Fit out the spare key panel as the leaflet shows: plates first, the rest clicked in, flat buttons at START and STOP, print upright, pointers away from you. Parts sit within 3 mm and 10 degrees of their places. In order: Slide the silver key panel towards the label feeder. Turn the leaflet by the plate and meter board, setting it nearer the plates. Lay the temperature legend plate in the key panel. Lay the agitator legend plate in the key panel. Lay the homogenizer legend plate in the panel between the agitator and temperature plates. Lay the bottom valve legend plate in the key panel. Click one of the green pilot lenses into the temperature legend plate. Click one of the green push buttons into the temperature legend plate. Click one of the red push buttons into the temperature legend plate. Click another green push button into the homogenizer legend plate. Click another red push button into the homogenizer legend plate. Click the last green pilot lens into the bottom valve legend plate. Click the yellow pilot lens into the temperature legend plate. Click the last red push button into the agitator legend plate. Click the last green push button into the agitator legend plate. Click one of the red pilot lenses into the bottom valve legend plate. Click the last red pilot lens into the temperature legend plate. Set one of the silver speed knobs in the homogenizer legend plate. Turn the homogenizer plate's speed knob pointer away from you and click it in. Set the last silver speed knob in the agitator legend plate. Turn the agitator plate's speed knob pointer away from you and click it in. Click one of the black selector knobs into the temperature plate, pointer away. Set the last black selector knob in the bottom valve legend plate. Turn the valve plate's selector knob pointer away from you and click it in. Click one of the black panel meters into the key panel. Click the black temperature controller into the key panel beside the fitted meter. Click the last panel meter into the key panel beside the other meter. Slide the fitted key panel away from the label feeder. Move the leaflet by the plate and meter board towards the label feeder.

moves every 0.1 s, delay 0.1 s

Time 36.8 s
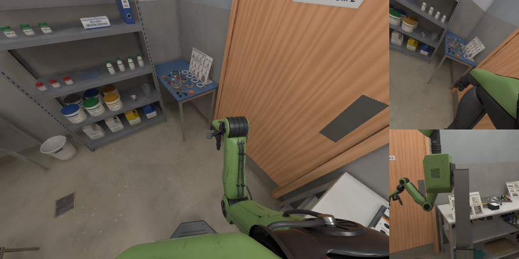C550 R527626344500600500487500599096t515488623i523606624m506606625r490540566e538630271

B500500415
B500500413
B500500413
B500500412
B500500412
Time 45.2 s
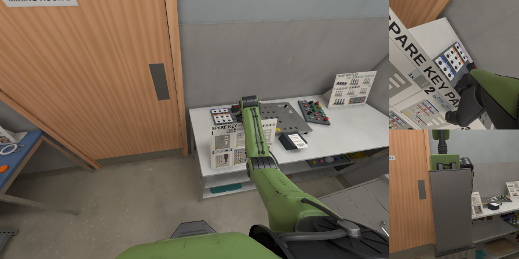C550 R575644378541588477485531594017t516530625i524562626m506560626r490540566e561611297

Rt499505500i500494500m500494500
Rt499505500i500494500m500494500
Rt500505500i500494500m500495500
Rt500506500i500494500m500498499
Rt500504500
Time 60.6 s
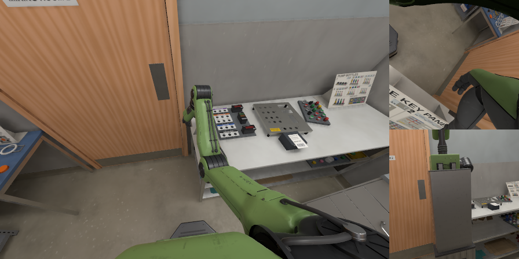C550 R503628371539585535409541501080t515500625i524594625m506594625r490540566e517610296

R500497487498518507500
R503497487498518507500
R506496488499518507500
R508497489499519506500
R511496490499519506500
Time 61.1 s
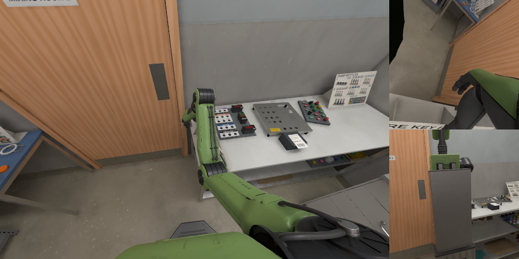C550 R504626364536591521409530527080t515499625i524594625m506594625r490540566e517613292

R512496491499518506500
R513495491500518506500
R515494491500518506500
R516494491500518505500
R516494491501518506500
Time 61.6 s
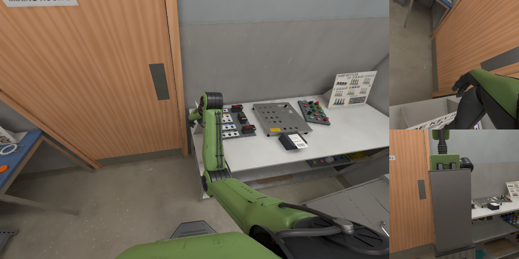C550 R510624359531595509420521557080t515499625i524594625m506594625r490540566e521618288

R515494491501518506500
R513494491501518507500
R510496491501518508500
R508497492501518508500
R505498492501517509500
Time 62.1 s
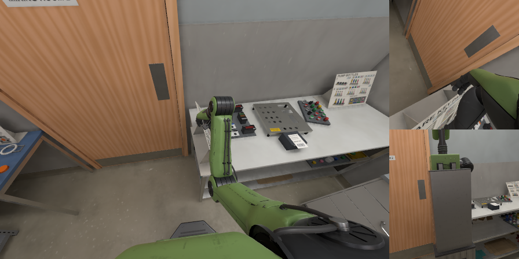C550 R517621353519598502444509583080t515499625i524594625m506594625r490540566e527622284

R503498492501516509500
R502500492501515509500
R502501493501514508500
R504501495500512507500
R506500497500510505500
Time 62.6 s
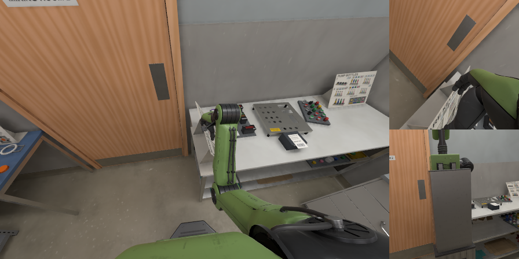C550 R518621349503600500469501595080t515499625i524594625m506594625r490540566e530626279

hold
R502501500500502501500
R500500500
hold
hold
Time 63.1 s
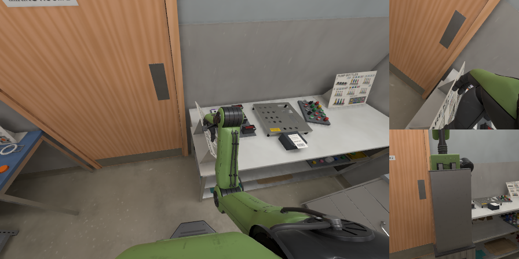C550 R519621349500600500476500597080t515499625i524594625m506594625r490540566e531626278

hold
hold
hold
R499500500
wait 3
B500500501
B500500505
B501500512
B502500519
B502500525
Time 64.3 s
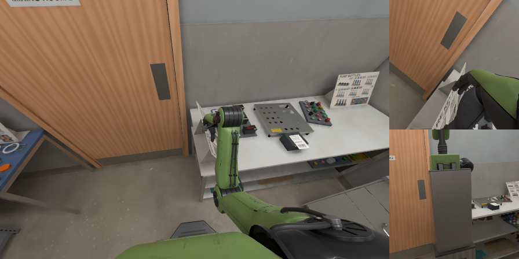C550 R519621349500600500476500597080t515499625i524594625m506594625r490540566e531626278

B502500531
B502500537
B503500543
R499500500 B504500548
B504500553
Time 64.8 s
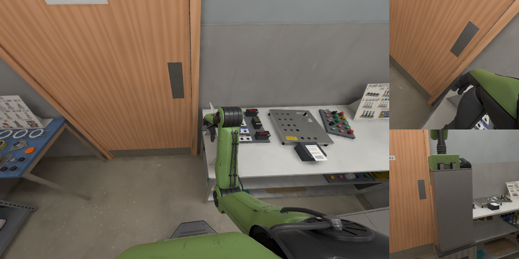C550 R519621349500600500476500597080t515499625i524594625m506594625r490540566e530626279

B504500558
B504500563
R499500499500499500500 B505500567
B505500571
R499500500 B506500575
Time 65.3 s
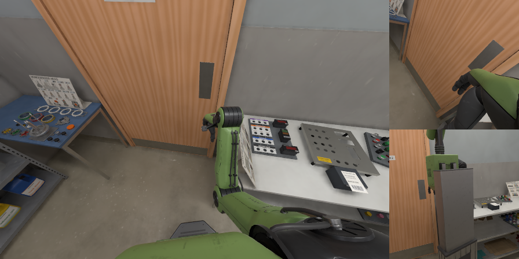C550 R519621349500600500475500597080t515499625i524594625m506594625r490540566e531626278

B506500578
B506500581
B506500583
B506500586
B506501587
